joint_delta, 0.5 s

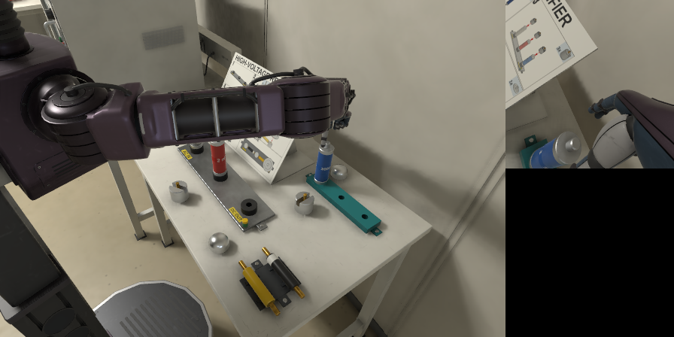R joints 96 47 -119 72 95 -31 11, 626 -273 185, 0 0 -100, 97 26 0, 81, tips 13 -9 104, 20 87 105, 5 88 105, -9 34 55, -18 33 50. Torso joints 707. Base. Camera -66 -604 701, 56 50 -66, 66 -75 -1

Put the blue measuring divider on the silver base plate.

R482488513466518501470500t500499500i501500500m500500500r500500499l500500500
